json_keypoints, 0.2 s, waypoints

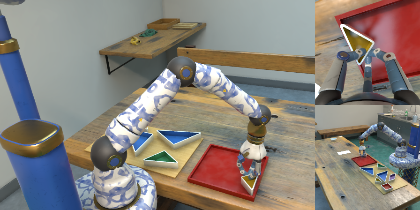R 413 -349 39, -9 8 -99, 70 71 -1, 5, tips 0 -12 146, 7 6 146, -7 6 146. Base. Camera -468 -534 790, 75 48 -44, 50 -86 -9
{"arm": {"points": [423.3, -358.7, 158.0, 404.3, -358.1, 38.9, 421.6, -340.5, 38.8], "thumb": [0.0, -12.2, 146.0], "index": [7.1, 6.2, 145.9], "middle": [-7.2, 6.2, 146.1]}, "base": [0.0, 0.0, 0.000]}

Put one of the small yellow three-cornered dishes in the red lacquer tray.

{"arm": {"points": [423.4, -358.7, 159.8, 399.3, -363.3, 40.7, 426.7, -335.5, 40.5], "thumb": [0.0, -20.2, 146.0], "index": [15.1, 9.2, 145.9], "middle": [-15.2, 9.2, 146.1]}, "base": [0.0, 0.2, 0.000]}
